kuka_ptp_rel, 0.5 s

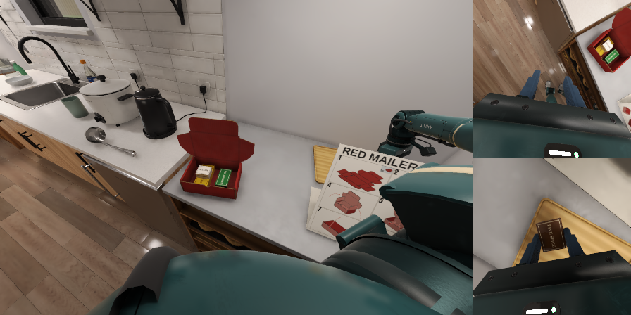R joints 87 86 -115 49 -80 81 -37, 238 -732 961, -27 1 -96, 1 100 0, 44. L joints 149 66 -111 131 -69 90 -117, 343 243 1265, 35 -1 -94, 0 -100 1, 46. Torso joints 499. Base. Head -24 44. Camera 104 -33 1431, 66 -29 -69, -41 -91 0

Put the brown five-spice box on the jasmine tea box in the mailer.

R: PTP_REL {A1 0.11, A2 0.35, A3 0.21, A4 0.88, A5 -0.41, A6 0.04, A7 0.58}
R: GRIP(42.4)
L: PTP_REL {A1 0.04, A2 0.09, A3 0.01, A4 0.06, A5 0.01, A6 0.04, A7 -0.01}
